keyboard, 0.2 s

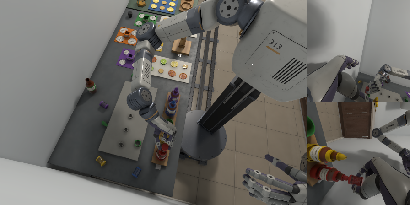R 78 682 150, -1 66 -75, 100 0 -2, 12, tips 15 28 124, 15 65 125, 7 45 62, -10 43 56, -22 42 51. L 296 446 52, -57 52 63, 82 41 40, 96, tips 15 11 123, 21 -104 125, 4 -104 125, -13 -105 122, -28 -103 103. Base. Camera 860, 4 89 45, 100 -5 0

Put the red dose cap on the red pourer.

R> f11 x12
